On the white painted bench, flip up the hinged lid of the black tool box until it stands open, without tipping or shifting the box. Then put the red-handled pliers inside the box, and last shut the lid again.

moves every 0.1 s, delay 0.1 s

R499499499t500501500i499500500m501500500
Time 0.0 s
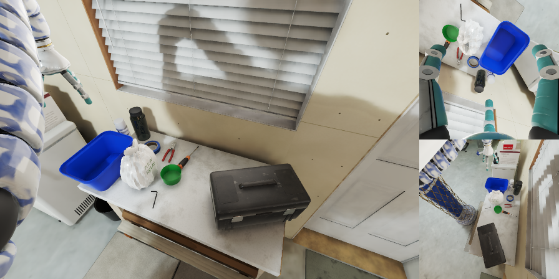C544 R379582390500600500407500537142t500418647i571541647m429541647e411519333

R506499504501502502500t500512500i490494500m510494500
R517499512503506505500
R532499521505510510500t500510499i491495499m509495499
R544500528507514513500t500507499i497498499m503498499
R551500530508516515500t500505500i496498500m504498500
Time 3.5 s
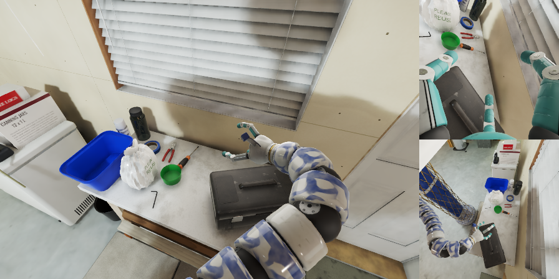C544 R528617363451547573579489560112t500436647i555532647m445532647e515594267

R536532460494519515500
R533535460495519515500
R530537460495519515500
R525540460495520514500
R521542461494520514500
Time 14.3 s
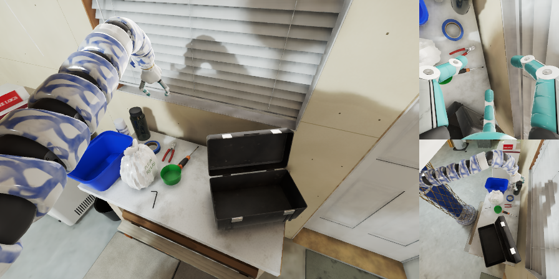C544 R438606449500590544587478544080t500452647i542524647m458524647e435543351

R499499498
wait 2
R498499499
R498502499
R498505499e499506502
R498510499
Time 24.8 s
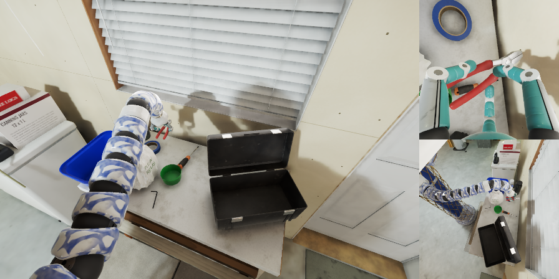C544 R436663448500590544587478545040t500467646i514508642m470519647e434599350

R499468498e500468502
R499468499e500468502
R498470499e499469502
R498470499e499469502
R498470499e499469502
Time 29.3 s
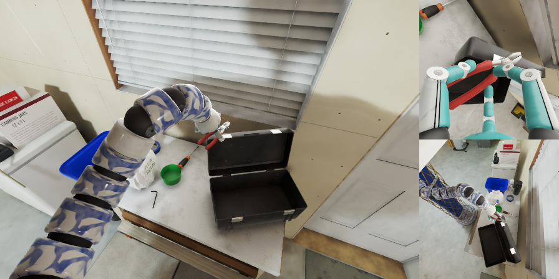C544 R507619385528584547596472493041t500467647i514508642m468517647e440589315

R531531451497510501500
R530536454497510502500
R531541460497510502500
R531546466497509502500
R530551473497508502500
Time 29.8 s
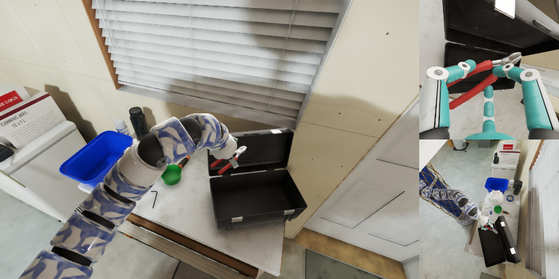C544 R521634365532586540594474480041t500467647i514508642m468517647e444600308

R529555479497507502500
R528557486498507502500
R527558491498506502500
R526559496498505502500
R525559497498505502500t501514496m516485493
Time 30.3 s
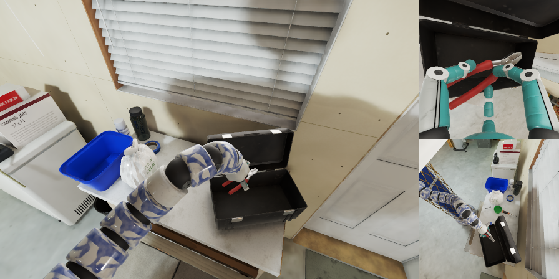C544 R533658359533588533593476471041t500467647i514508642m468517647e454613301

R523559498499505502500
R519558498500504501500
R513557499500503501500
R507557498500502501500
R503555499e515519489
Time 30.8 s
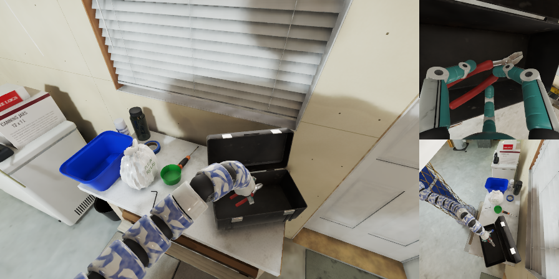C544 R542684358533590529591478466040t500467647i514508642m469519647e467623296

R499554498501501500500e513517488
R498546499e512515491
R497538499
R497529499
R499520499t501510497m511490496
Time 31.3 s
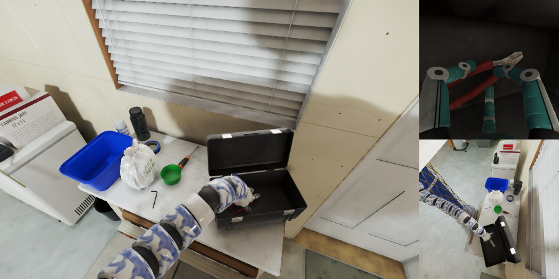C544 R543705358533590528591478465040t500467647i514508642m469519647e472630292

R499511500t500503499m503496499
R498505500500500500500t500499500i501501500m499500500
Rt500496500i503502500m497501500
Rt500495500i507504501m496502500
Rt500485500i522513504m486507500
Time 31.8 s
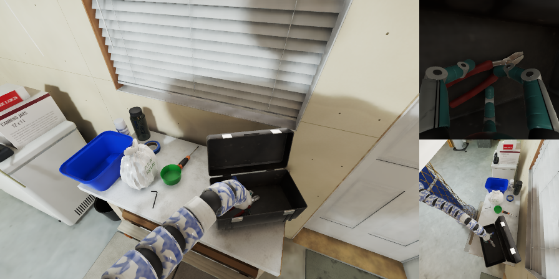C544 R543709358533590529591478464045t500464647i515509642m467520647e473632291

Rt500489500i523513504m489505500
Ri518510503m495502500
Ri510505501m501499499
hold
hold
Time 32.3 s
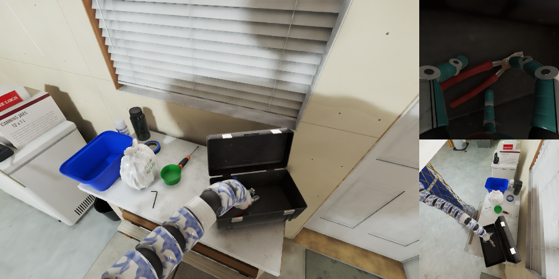C544 R543709358533590529591478464078t500452647i540523646m458524647e473632291

Ri501501500
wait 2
R499486500t500501500i499500500m501499500
R499473499t500505500i494497500m506497500
R499456499501500500500t500503500i498499500m502499500
R498445500502500500500t500506499i493496499m507496499
R499436501503500500500t500499500i501501500m499500500
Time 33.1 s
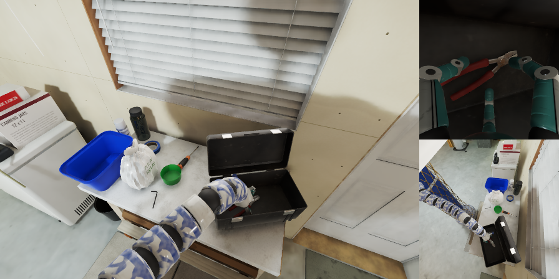C544 R543703358533590529591478464072t500455647i538522646m462522646e471630291

R500433502504500501500i503502500m497501500
R502431507505501503500e505466507
R505428512507502505500t500497500i504502501m497502501
R508430516508503507500
R510431520509503509500t500497500i503501500m498502500
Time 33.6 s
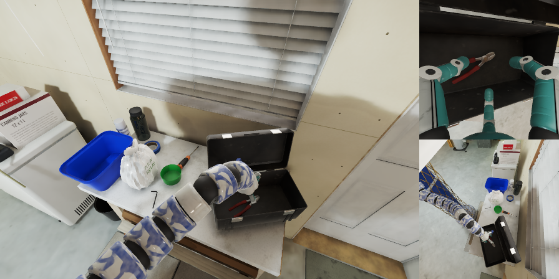C544 R544675360531588535591483462076t500454647i540523646m460523646e469619294

R512431522510503510500m498501500
R513431524511503510500t500497500i503501500m497502500
R513434525511503510500i502501500e549450490
R512435527511503509500t500497500i502502500m497502500e548449489
R508438530510502507500
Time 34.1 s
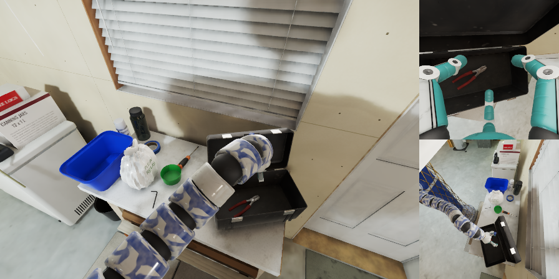C544 R549647370522586546590500457083t500450647i543525647m457525647e484600294

R502441535510501503500t500498500
R492455542506498495500i501500500
R481473547502496488500i501500500
R475493551499495485500e480488530
R476507552498496486500
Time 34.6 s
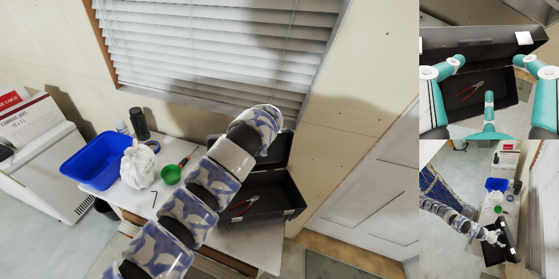C544 R550627385522581554590505457088t500448647i545526647m455526647e493584297

R482518548499497490500
R487525543
R493527531
R494528521
R496526512
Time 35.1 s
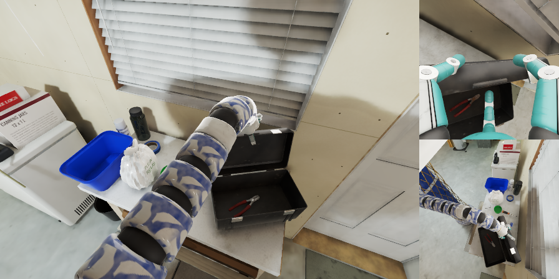C544 R544634405530579553592492461088t500448647i545526647m455526647e490580309

R497523506e503504506
R498516503
hold
hold
hold
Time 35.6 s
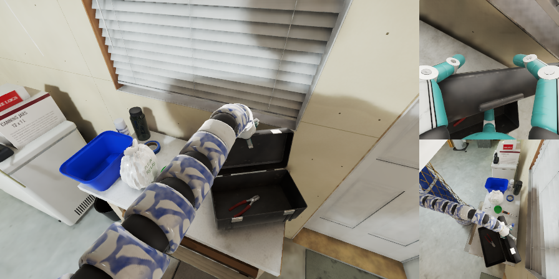C544 R543643408530579554592492461088t500448647i545526647m455526647e490582311

R498495492501500500500
R499491484503499500500
R500488477504498500500
R501487474504498500500
R502487472505497500500e496518474
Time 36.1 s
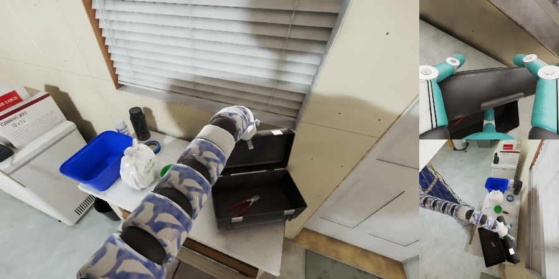C544 R544641405529578556592493461088t500448647i545526647m455526647e489586307

R503487469505497501500e495517473
R503487465506497502500e496516471
R504487462507496504500t500498500i502501500m498501500
R506490458508496506500
R506493457508495508500t500496500i504502500m497502500
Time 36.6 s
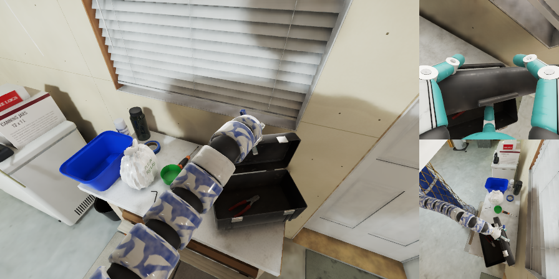C544 R545636392526573563593498464089t500447647i545526647m454526647e485594296

R508498456508494510500e513520469
R507501456508494512500t500495500i504502500m496502500e521520469
R508505455508494513500t500496499
R509509454507494514500t500496500i503502500m496502500
R510510453508494514500t500498500
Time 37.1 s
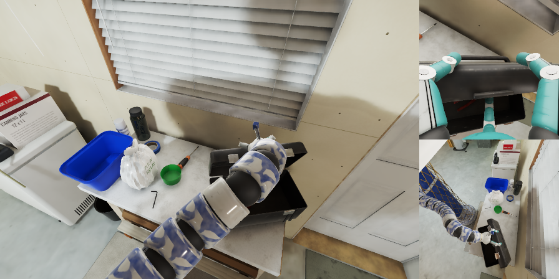C544 R548635374511568572594516471100t500441647i550529647m450529647e488602283

R510514452507495513500t500498500i503502500m497502500
R510518451508496512500
R509521453508497510500t500498500i503502500m497502500
R507526456508497509500
R505531460508497507500t500498500i502501500
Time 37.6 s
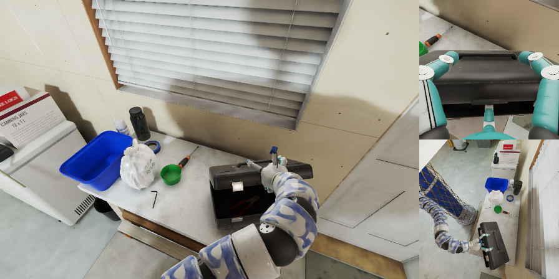C544 R552642355495560580591535479109t500437646i554531647m445532647e498610265

R505536464508498505500t500499500
R503539469508499503500m502499500
R502540474507499502500
R502539478505500501500m503498500
R501536484503500500500m504497500
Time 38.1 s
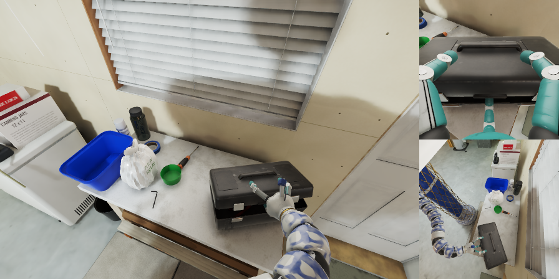C544 R554657341489550586589544486114t500436646i555532647m442534646e502623251

R500534489m505497500
R499528493m505497500
R499520494t500497500i503502500m502499501
R500511491500500500500
R500502486t500494500i505503500m497501501
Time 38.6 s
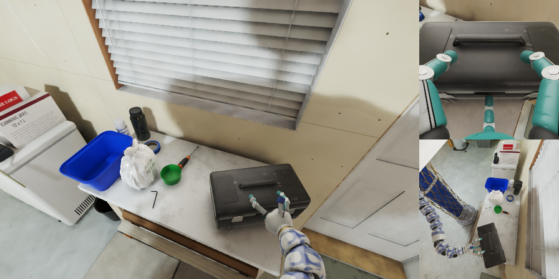C544 R555670336489547587589544488113t500435647i556532647m444532646e503629244

R502484480t500493500i507504500m493504500
R501467478t500496500i504502500m495503500
R501450481499500500500t500491500i508505500m491506500
R500443485t500497500i503502500m496502500
R500446490t500492500i507504500m492504500
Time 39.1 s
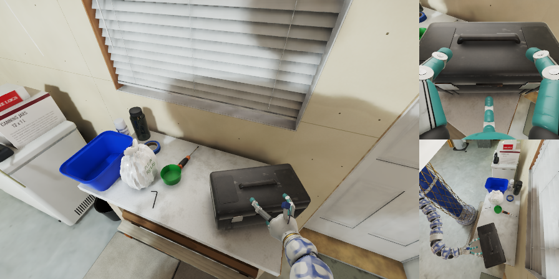C544 R556664329489548587589544487131t500426647i564537647m437537647e501629243

R499456493499499500500
R499472496
R498485498
Re503493498
hold
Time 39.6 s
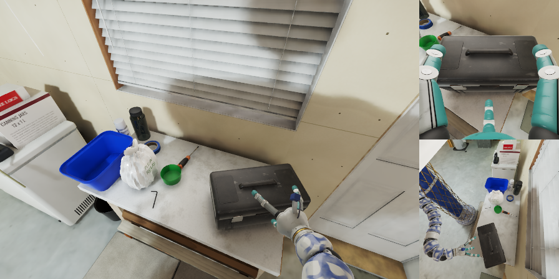C544 R556648326489549587589544487142t500418647i571541647m428541647e501623244

hold
hold
hold
hold
hold
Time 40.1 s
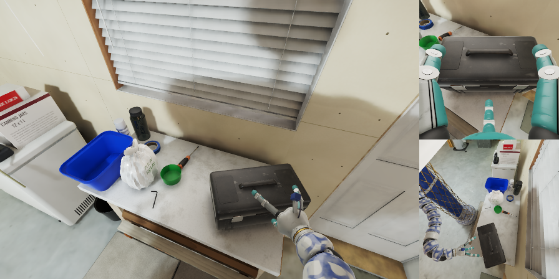C544 R556647326489549587589544487142t500418647i571541647m428541647e501622244

hold
hold
hold
hold
hold
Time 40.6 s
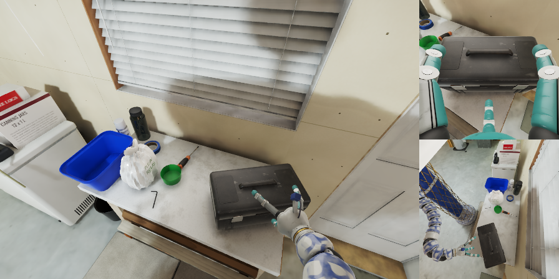C544 R556647326489549587589544487142t500418647i571541647m428541647e501622244

done
